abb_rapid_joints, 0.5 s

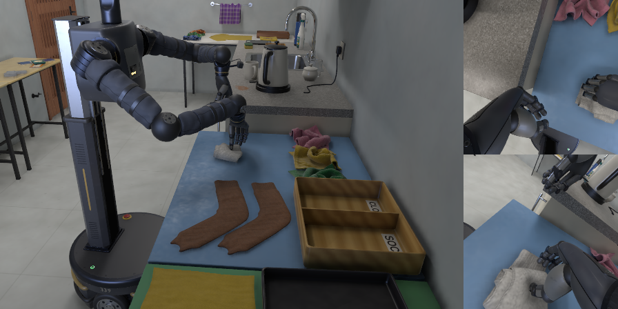R joints 55 17 -66 80 75 -70 -35, 507 22 35, -6 -10 -99, 4 99 -10, 41, tips 15 18 124, 21 75 125, 4 75 125, -13 75 122, -28 77 109. L joints 60 53 -63 119 79 -96 119, 421 164 147, -33 -58 -74, -42 -61 67, 6, tips 15 -37 125, 21 -57 125, 4 -57 125, -13 -58 121, -28 -60 109. Torso joints 686. Base. Camera 697 -1381 670, -12 89 -43, 99 15 2
T_ROB_R: MoveAbsJ [54.5,17.3,-66.2,80.2,75.0,-69.9,-35.2], vmax, fine, tool0;
T_ROB_R: g_MoveTo 41.5;
T_ROB_R: Set_thumb [15.0,18.2,124.4];
T_ROB_R: Set_index [20.9,74.7,125.3];
T_ROB_R: Set_middle [4.0,74.8,125.3];
T_ROB_R: Set_ring [-12.9,75.2,122.0];
T_ROB_R: Set_little [-27.6,77.0,109.3];
T_ROB_L: MoveAbsJ [60.4,53.0,-62.9,119.0,78.9,-95.7,118.5], vmax, fine, tool0;
T_ROB_L: g_MoveTo 5.7;
T_ROB_L: Set_thumb [15.2,-36.5,124.7];
T_ROB_L: Set_index [20.8,-57.2,124.9];
T_ROB_L: Set_middle [4.1,-57.1,124.9];
T_ROB_L: Set_ring [-12.8,-57.5,121.4];
T_ROB_L: Set_little [-28.0,-60.1,109.4];
Set_torso [685.7];
Set_base [0.0,0.0,0.0];

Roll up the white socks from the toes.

T_ROB_R: MoveAbsJ [48.0,21.7,-59.3,82.3,79.9,-62.0,-33.9], vmax, fine, tool0;
T_ROB_R: g_MoveTo 36.9;
T_ROB_R: Set_thumb [15.0,23.8,124.4];
T_ROB_R: Set_index [20.9,72.2,125.3];
T_ROB_R: Set_middle [4.0,73.8,125.3];
T_ROB_R: Set_ring [-12.4,69.5,122.0];
T_ROB_R: Set_little [-27.6,70.9,108.8];
T_ROB_L: g_MoveTo 6.2;
T_ROB_L: Set_thumb [15.2,-36.6,124.8];
T_ROB_L: Set_index [20.8,-58.1,125.1];
T_ROB_L: Set_middle [4.1,-57.2,124.9];
T_ROB_L: Set_ring [-12.8,-58.3,121.3];
